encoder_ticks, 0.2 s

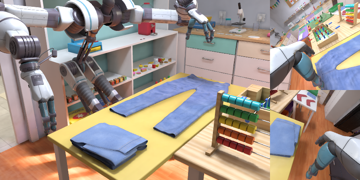R joints 65 104 -44 91 -86 54 -163, 562 -790 183, -19 7 -98, 91 -37 -20, 118, tips 21 -11 153, 30 127 154, 6 129 154. L joints 109 56 -57 125 62 -95 60, 679 205 303, 0 0 -100, -100 0 0, 117, tips 22 10 153, 30 -127 154, 6 -127 154. Torso joints 329. Base. Camera 1346 -1261 635, -57 73 -39, 79 61 -2
2792,3228,1553,3084,1068,2666,192,118,21,-11,153,30,127,154,6,129,154,3288,2685,1405,3475,2749,964,2728,117,22,10,153,30,-127,154,6,-127,154,329,0,0,2048

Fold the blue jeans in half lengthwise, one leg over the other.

2804,3206,1566,3110,1024,2682,229,115,21,-8,153,30,125,155,6,128,154,3279,2685,1400,3456,2738,985,2709,115,22,8,153,30,-125,154,6,-127,154,328,0,0,2048
